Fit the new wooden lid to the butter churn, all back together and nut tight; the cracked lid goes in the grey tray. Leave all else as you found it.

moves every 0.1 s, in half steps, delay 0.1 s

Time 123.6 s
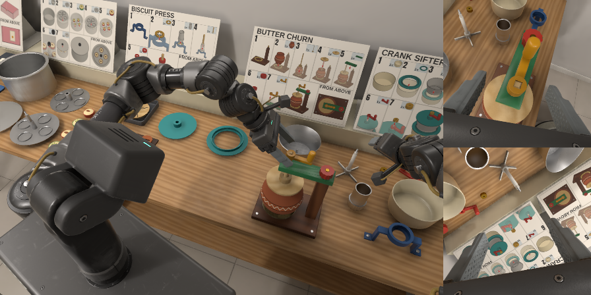C548 R609660388515571569419468550079e600604278 L544660390568572486480500402079e442624423

L413434515
L399444520
L399456520
L415466515
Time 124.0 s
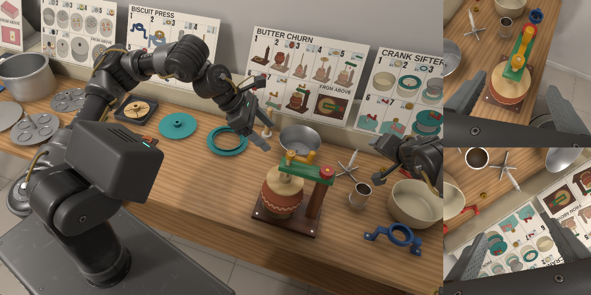C548 R609660388515571569419468550079e600604278 L526649394568572486480500402079e426618427

L440476510500502502500
L472488504
hold
hold
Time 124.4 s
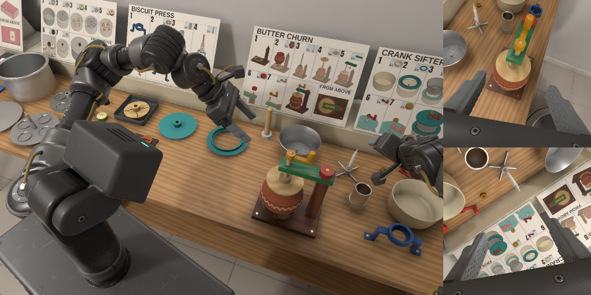C548 R609660388515571569419468550079e600604278 L518645395567573486479500402079e419616427

hold
hold
L498500500
hold
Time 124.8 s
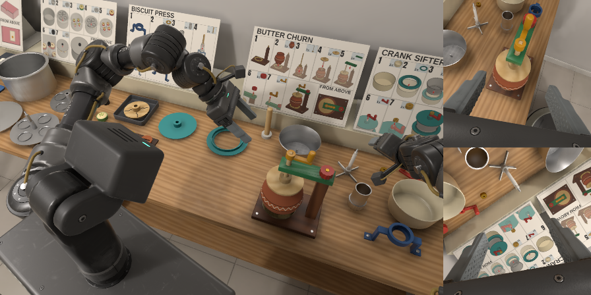C548 R609660388515571569419468550079e600604278 L518646396567573486479500402079e419616427

hold
hold
hold
hold
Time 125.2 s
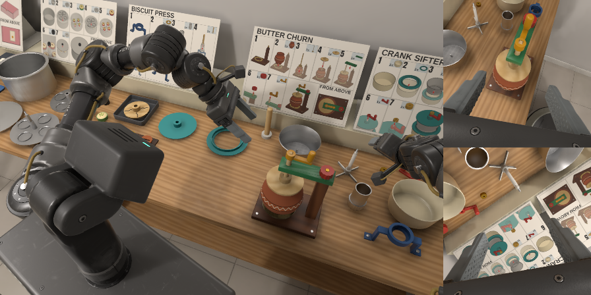C548 R609660388515571569419468550079e600604278 L518646396567573486479500402079e419616427

hold
hold
hold
hold
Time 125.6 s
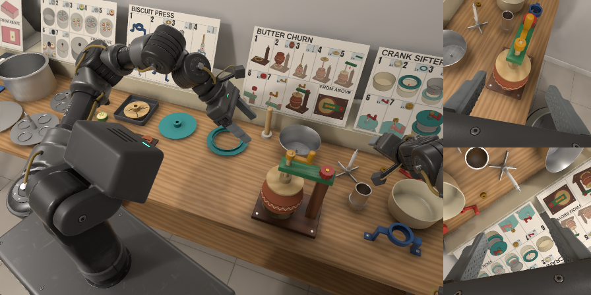C548 R609660388515571569419468550079e600604278 L518646396567573486479500402079e419616427

done
